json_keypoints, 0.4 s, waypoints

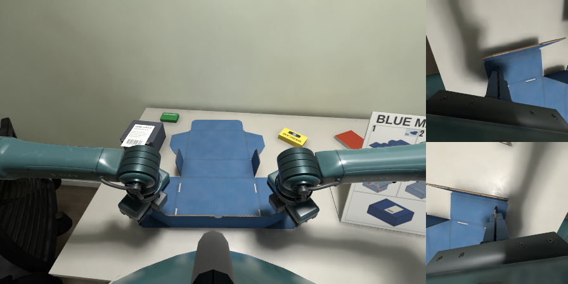R 346 -186 65, 13 -20 -97, -92 -39 -4, 2. L 353 162 66, 14 18 -97, 89 -45 5, 2. Base. Head 0 44. Camera 111 0 533, 72 0 -70, 0 -100 0
{"right": {"points": [330.4, -162.5, 181.6, 355.8, -182.2, 65.5, 335.7, -190.6, 64.5]}, "left": {"points": [335.5, 140.5, 182.8, 362.4, 157.5, 66.5, 342.9, 167.2, 65.5]}, "base": [0.0, 0.0, 0.000], "head": [0.001, 0.769]}

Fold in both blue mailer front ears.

{"right": {"points": [345.9, -145.1, 181.7, 379.0, -144.5, 65.9, 372.3, -163.4, 65.6]}, "left": {"points": [349.1, 121.8, 181.8, 381.9, 118.6, 66.0, 376.6, 137.9, 65.6]}}
